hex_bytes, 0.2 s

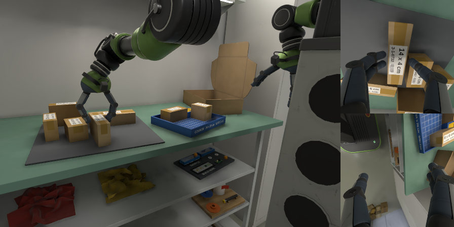R 362 98 681, -18 94 29, -49 -34 80, 126, tips 0 -75 146, 12 74 147, -12 74 147. L -233 197 628, 0 100 0, -85 0 -52, 48, tips 0 33 146, 12 -32 146, -12 -32 146. Base. Camera 277, 1 27 96, 100 -4 0

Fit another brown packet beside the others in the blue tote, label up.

8008008008008008000008008008008008008008008008008007F58168008008009E4800800800800800800800800800800800800
